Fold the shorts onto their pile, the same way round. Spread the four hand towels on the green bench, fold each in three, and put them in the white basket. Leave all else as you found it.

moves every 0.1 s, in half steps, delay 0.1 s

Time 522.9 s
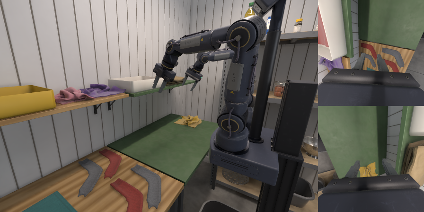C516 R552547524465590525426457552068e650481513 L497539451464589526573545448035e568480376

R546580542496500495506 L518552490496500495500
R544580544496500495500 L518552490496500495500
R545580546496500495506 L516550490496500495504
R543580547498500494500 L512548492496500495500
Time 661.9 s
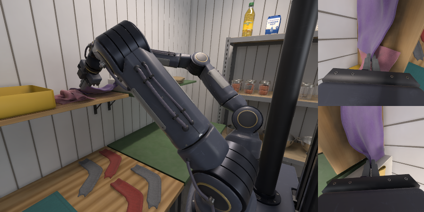C516 R438532468444567548449426544003e549503441 L408532425440567543555574461003e480496330

R511512494 L510510492496500495500
L505502496
R504498499
hold
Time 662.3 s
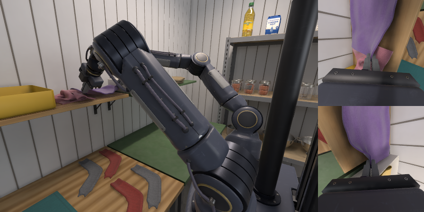C516 R440535466447571547447429547003e549503441 L410535423442571541558571459003e480496329

hold
hold
R501498497 L502498499
R501500496 L500498500
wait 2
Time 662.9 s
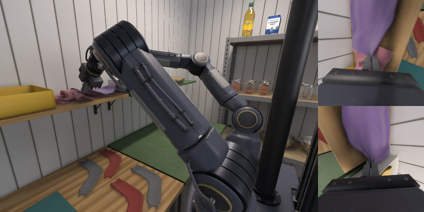C516 R440535466447571547447429547003e549503441 L410535423442571541558571459003e480497330

hold
R502496499500500500510 L504498499500500500510
R502494499 L504496499500500500511
R502494499 L502494499
R503492501500500500520 L501492497500500500520
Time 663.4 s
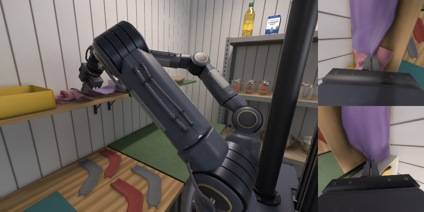C516 R440535466447571547447429546003e549503441 L410535424442571541558571459003e480497330

R503492501 L502494499
R503492501498500501512 L502494499500500500506
R502494499 L502494499
hold
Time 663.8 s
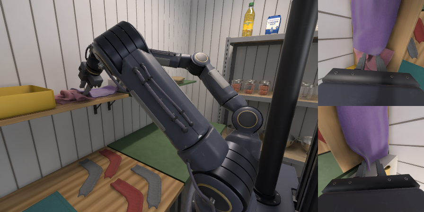C516 R440533467447571546447430547028e549503441 L410534424442571541558571459028e480497330

hold
hold
R509488495503500501504 L509488495500500500503
R518478490503500501508 L518478490500500500508
R528466482 L526464483
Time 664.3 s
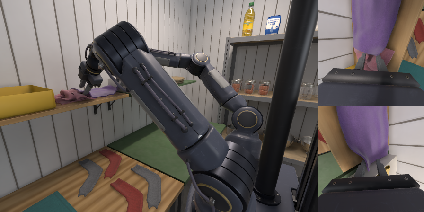C516 R440533466447571547447429547032e549502441 L410533423442571541558570459031e480496330

R530460477 L531458479
R532454476500498500500 L532454476
R533454478 L532454476
R533452480500496500500 L532452476
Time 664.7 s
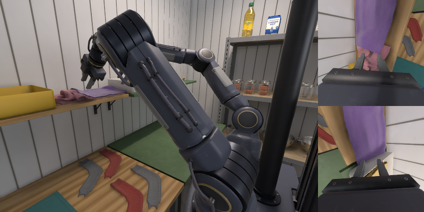C516 R446525462446570547447429546036e555498439 L415525420442571541558571459036e484492325

R533452478 L532452476
R535454480 L532454475
R537456477500498500500 L533456472
R539460478499494498500 L534460470
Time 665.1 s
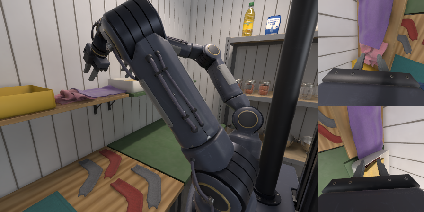C516 R452515458445570546446429545036e561493437 L422515415442571541558571459036e488489321

R543462477499492498500 L538462468
R547466476500492500500 L539466466
R545470476500494500500 L537470466
R538478481500494500500e533490504 L530476471
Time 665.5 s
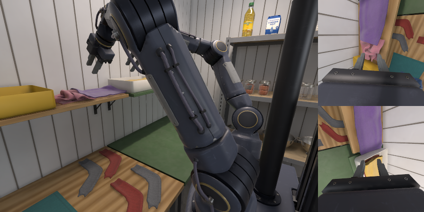C516 R461508454444570543444429542036e569489436 L429508408442571541558571459036e493485315

R529486486 L522484478
R516492492500496500500 L513494487
R507496496
hold
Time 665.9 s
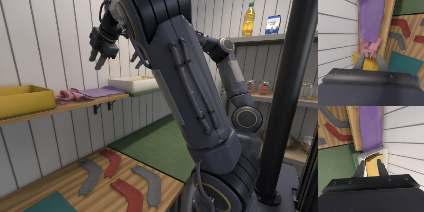C516 R467504451442570541442429540036e575487436 L434504404442571541558571459036e497483310

hold
L501500483501494497500
L499502466504488494503
L497508446507480489500
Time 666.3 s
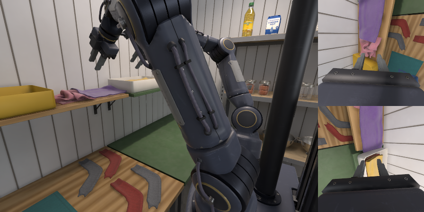C516 R467504451442570541442429540036e575487436 L433505403442571540559570460036e497483310

L492516431508472485506
L491522423509470482500
L491524425509470482500
L491528425509470482500
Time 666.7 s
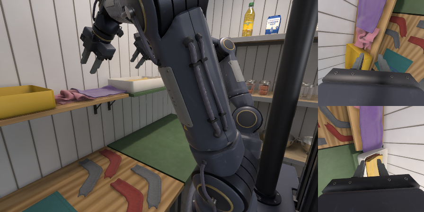C516 R467504451442570541442429540036e575487436 L432508390443575534571566476042e502482303

L491530423509470482505
L488534422509470482500
L488534422508470480500
L488536422508468480500
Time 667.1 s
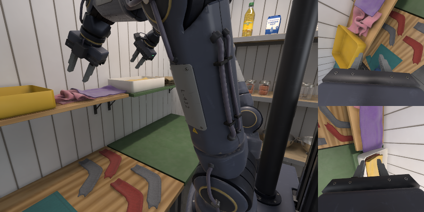C516 R467504451442570541442429540036e575487436 L429515372447580526583556499047e508480295

L490538421507468483504
L492534431506470485500
L493530441506468485500
L493528449506466487500
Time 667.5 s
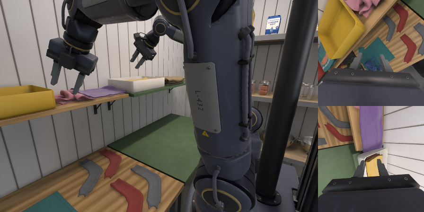C516 R467504451442570541442429540036e575487436 L427522359451585520587546518051e511480292

L492528450506466487500
L493530449506468487500
L494532451506468487503
L494534451506468487500
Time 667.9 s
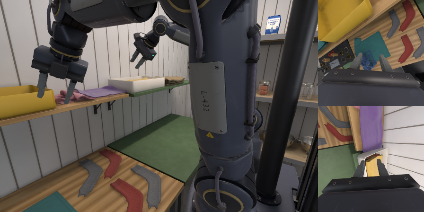C516 R467504451442570541442429540036e575487436 L424529347456589513583535543051e512480291

L492536450506466487504
L492536452506468487500
L493540449506466487500
L493540449506466487500
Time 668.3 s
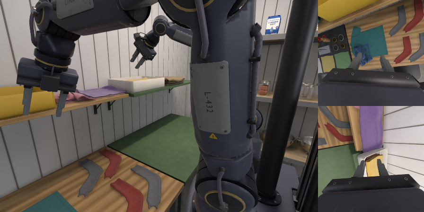C516 R467504451442570541442429540036e575487436 L422537337462592507573525564055e511480291

L493542449506468487500
L492544450506468487500
L492544452506468487503
L492546450506466487500
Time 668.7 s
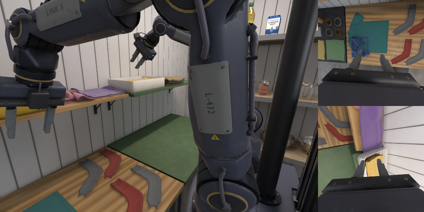C516 R467504451442570541442429540036e575487436 L421545328469595504560517579055e509481292

L492546450506466487504
L491548448506466487500
L492544452506470487500
L495538460505474490500
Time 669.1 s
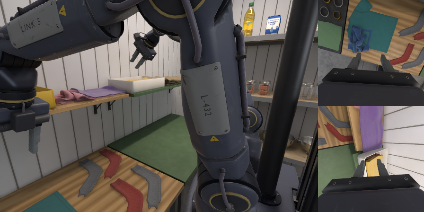C516 R467504451442570541442429540036e575487436 L418557316478598501537507593059e503483293

L496528470502480493500
L499514485501490497500
hold
hold
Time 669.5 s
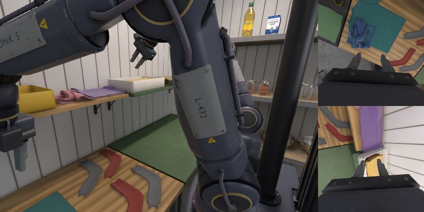C516 R466504451442570541442429540036e575487436 L417562311482598501526504596059e501484293

hold
hold
hold
L503504497500508500500
L503512495497516499500
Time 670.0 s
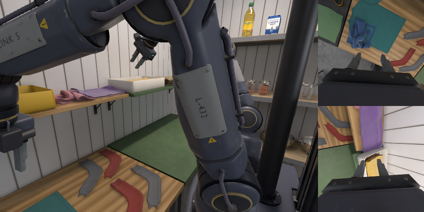C516 R467504451442570541442429540036e575487436 L417562311482598502528504596059e501484293

L503520495497524499500
L501526496497532499500
L500528494497536499500
L501530491495536497500
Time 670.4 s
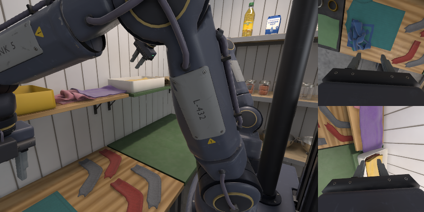C516 R467504451442570541442429540036e575487436 L417567310484599503545505589059e500484292

L501530491495536497500e484512491
L502528493497536499497
L502528493497536499500
L503528495497536499500
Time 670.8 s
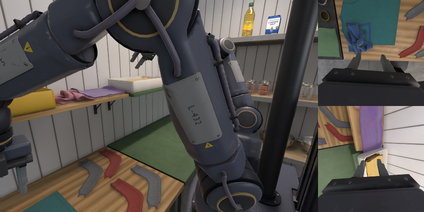C516 R467504451442570541442429540036e575488436 L416573308486599504567506574059e496487291

L502530493496536499500
L502528493496536499500
L502526493496536499500
L502526493497536497500
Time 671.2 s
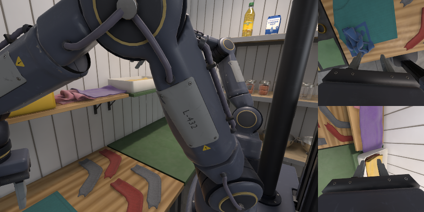C516 R467504451442570541442429540036e575487436 L416580307489599504586507551056e493489290

L502528493497536497500
L502528493497536499500
L503526495496536499500
L502526493496536499497
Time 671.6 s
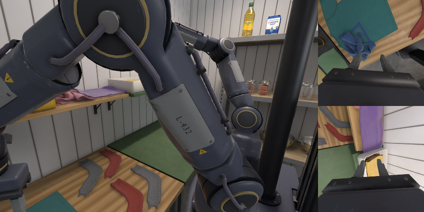C516 R466504451442570541442429540036e575487436 L416586305492600505595506530056e490491289

L501528496496536499500
L502526493497534499500
L502528493497536499500
L503532495497536499500
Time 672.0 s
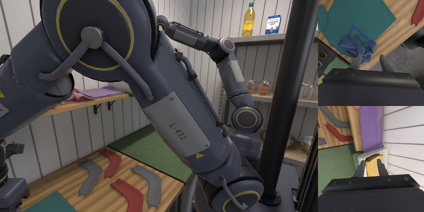C516 R467504451442570541442429540036e575487436 L416592304494600504600506504053e487494288

L503534495497536499500
L502534493497536499500
L500534494497536499500
L503534495497536499500
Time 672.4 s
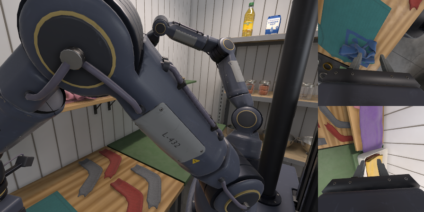C516 R467504451442570541442429540036e575487436 L416599303496600504597504478053e483497286

L503534495498536501500
L503534495498536501500
L502532493497536499500
L503532495497536499497
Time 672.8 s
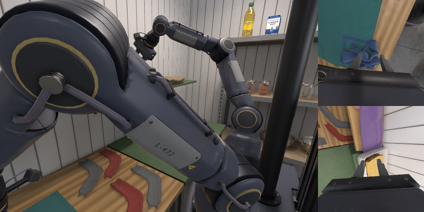C516 R467504450442570541442429540036e575487436 L416608302498600503586503450053e478502284

L503532495497536499500
L503534495497536499500
L501532496498536501500
L501530497498534501500
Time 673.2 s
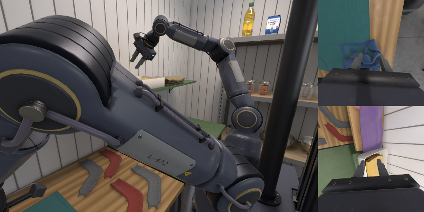C516 R467504450442570541442429540036e575487436 L416614301500600501573501431050e475506283

L503526497498528501500
L503518497498520501500
L502508499498512501500
hold
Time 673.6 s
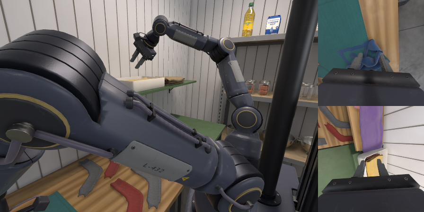C516 R466504450442570541442429540036e575487436 L415619300500600500559500419050e473509282

L503498501500500500500
hold
hold
L499504503
L496512508
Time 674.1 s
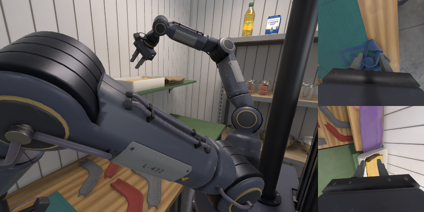C516 R467504450442570541442429540036e575487436 L415620300500600500558500419050e472510282

L491522511
L488528515
L486534515
L486532515
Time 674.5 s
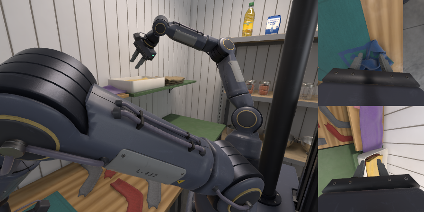C516 R466504451442570541442429540036e575487436 L413625303500600500558500419050e469513283

L489524512
L492516509500498500500
L497508505
hold
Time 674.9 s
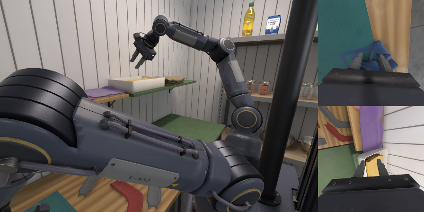C516 R467504450442570541442429540036e575487436 L410630305501600500559500419050e465518285

hold
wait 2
L504502501495500497500
L504504501489500493497
L504508501483498487500
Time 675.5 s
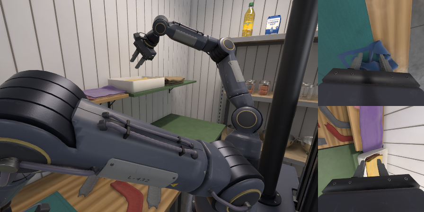C516 R467504450442570541442429540036e575487436 L411631305502600498559497419050e465519286

L504510499478498484500
L506510498475498483500
L506510498475498483500
L508510497477496480500
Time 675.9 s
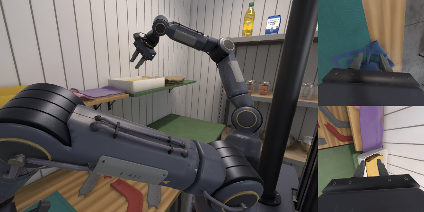C516 R466504451442570541442429540036e575487436 L411633304513598483559478422048e460523293

L507510496475496481494
L507512496475498483500
L507516496475498483500
L507520496477498480500
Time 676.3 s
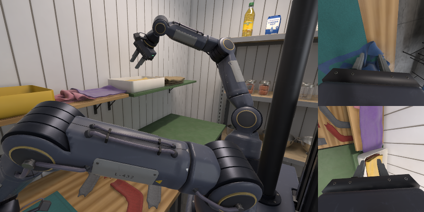C516 R467504451442570541442429540036e575487436 L412636303528589465556455430041e454534305

L507522496477498480497
L506520494480498486500
L507514496486498490500
hold
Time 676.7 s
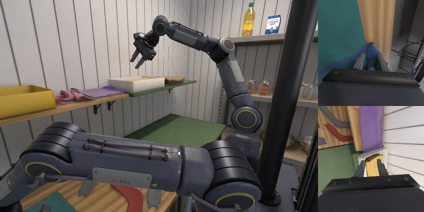C516 R466504451442570541442429540036e575487436 L413640303538581454551441438038e451544311

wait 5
L503498501
hold
hold
L503500501
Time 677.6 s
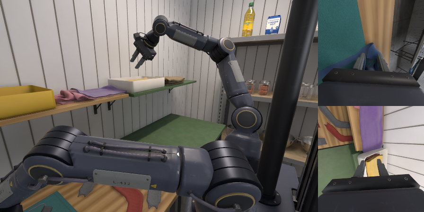C516 R467504451442570541442429540036e575487436 L413641303539579453550439439038e450547312

L502506499
L503508497497500499500
L503510497
L503510497
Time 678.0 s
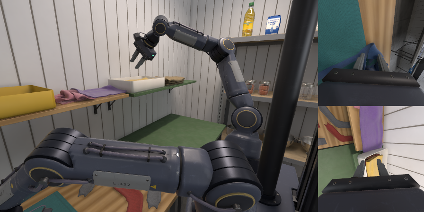C516 R467504451442570541442429540036e575487436 L413643302540578452550438440038e450549313

L503508497
hold
hold
L502498499
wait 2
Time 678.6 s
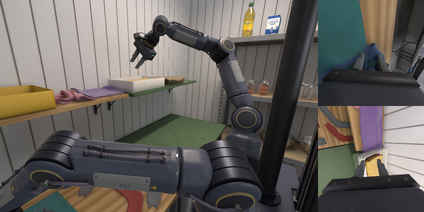C516 R467504451442570541442429540036e575487436 L413644302540578452550438440038e450550313

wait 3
L507498496501500502495
L511498490501500502491
L513500487
L513500489500500500486
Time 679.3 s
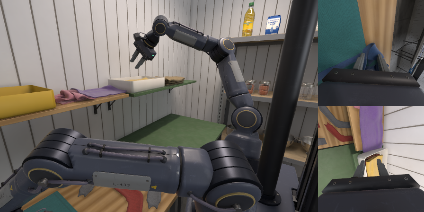C516 R467504451442570541442429540036e575487436 L414644301539579453551439439035e450548312

L511500490
L508498491500500500493
L508498493
L507498496
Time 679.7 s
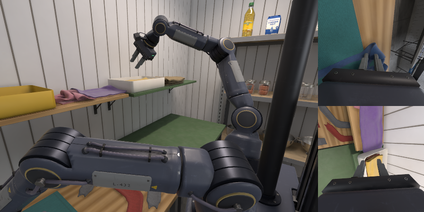C516 R467504451442570541442429540036e575487436 L416644299539579453550439439017e450547310

L505498496
hold
hold
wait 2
L501490504503498501506
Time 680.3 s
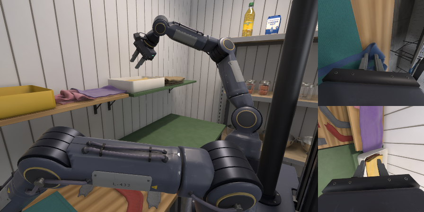C516 R467504451442570541442429540036e575487436 L416644298539579453550439439017e450546309

L499482504506498504513
L499474504510496511500
L499470504515496514518
L504472501521494518500
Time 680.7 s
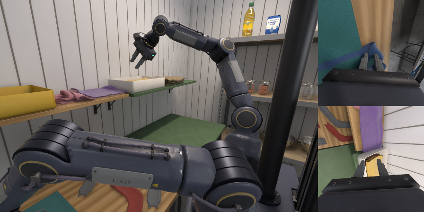C516 R466504451442570541442429540036e575487436 L416641299536583458555444437025e451542308

L509478495524494521509
L515482493525492523500
L516484492525492523504
L516486492525494523500
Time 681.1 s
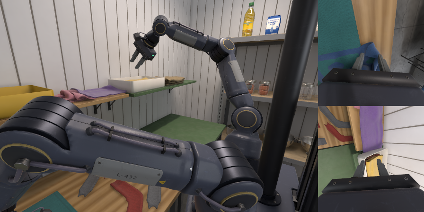C516 R467504450442570541442429540036e575487436 L418637298522594476565467432046e458526295

L516490490525494523503
L516494490525494523500
L516494490522496522500
L515494493519496519500
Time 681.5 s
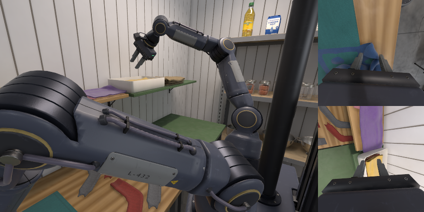C516 R467504450442570541442429540036e575487436 L420635296509599491571488431049e464519287

L511496494515498514500
L506498498509498508500
hold
hold
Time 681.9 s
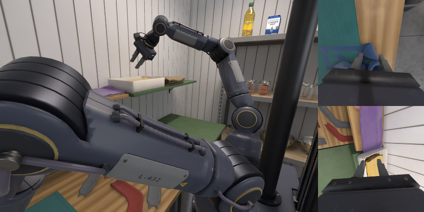C516 R467504450442570541442429540036e575487436 L422635295500600500573500432049e469515281

hold
L501504497
L499512496
L497522497
L497526497
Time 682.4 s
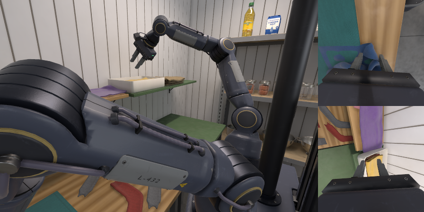C516 R467504450442570541442429540036e575487436 L421637295501600500573500432049e468517281

L497528497499500503500
L499530496
L502524499
L502516499
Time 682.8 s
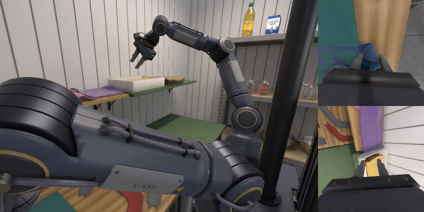C516 R466504450442570541442429540036e575487436 L420643294500600500573500432049e466521281

L502508499
hold
hold
hold
